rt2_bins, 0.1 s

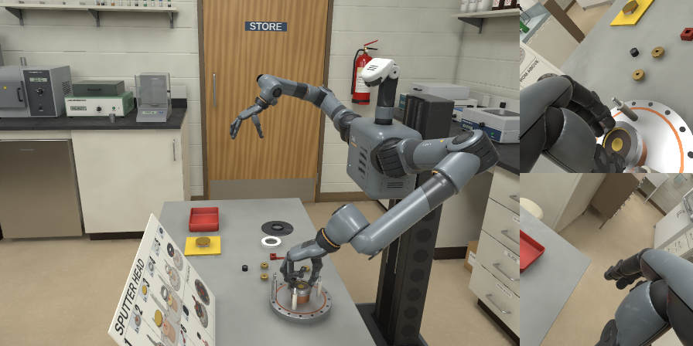R 521 -272 291, 0 -1 -100, 100 0 0, 96, tips 17 -13 122, 29 106 123, 6 107 125, -18 107 121. L 427 469 79, 1 0 -100, -92 39 -1, 31, tips 17 -23 124, 26 -70 125, 6 -71 125, -13 -40 67. Base. Camera 637 1342 681, -10 -94 -33, -99 10 2

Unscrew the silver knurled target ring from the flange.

0 128 128 128 128 128 128 0 128 128 128 128 128 128 128 128 128 128 128 128 128 128 128 128 128 86 173 128 128 128 128 128 128 128 128 128 128 128 128 128 128 128
